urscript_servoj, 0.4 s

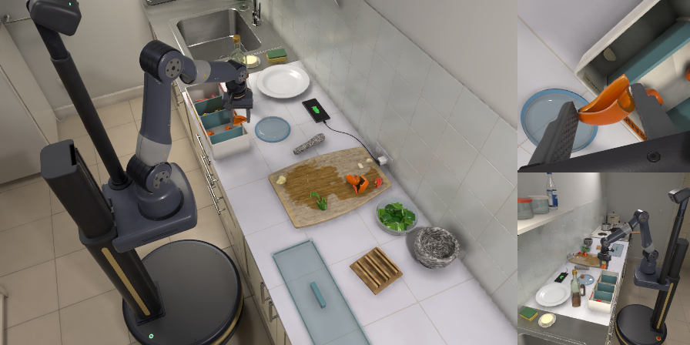R joints -28 29 91 -1 59 -38, 439 201 149, 2 0 -100, -92 40 -1, 54. Torso joints 580. Base. Camera 118 -925 1226, 21 60 -77, 93 -37 -4
servoj([-0.4909, 0.5079, 1.5921, -0.0105, 1.0288, -0.6620])
rq_move(129)
set_torso([0.580])
set_base([0.000, 0.000, 0.0000])

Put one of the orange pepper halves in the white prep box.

servoj([-0.6348, 0.6001, 1.6426, -0.0071, 0.8903, -0.6861])
rq_move(138)
